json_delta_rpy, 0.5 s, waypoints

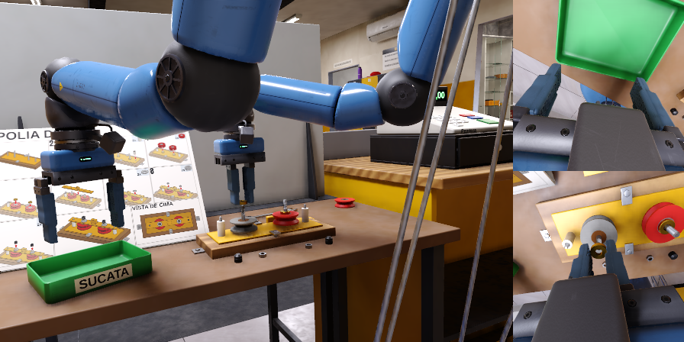R 491 -82 99, 0 0 -100, -40 -92 0, 21. L 537 222 102, 0 0 -100, 0 -100 0, 94. Base. Camera -65 460 245, 68 -72 -12, -73 -68 -5

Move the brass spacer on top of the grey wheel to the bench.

{"right": {"position": {"x": -65.4, "y": -5.1, "z": -18.7}, "rotation": {"roll": -0.1, "pitch": 0.0, "yaw": 0.3}, "grip": 0.00}, "left": {"position": {"x": 0.3, "y": -0.1, "z": -0.3}}, "base": {"forward": 0.0, "left": 0.1, "turn_left": 0.0}}
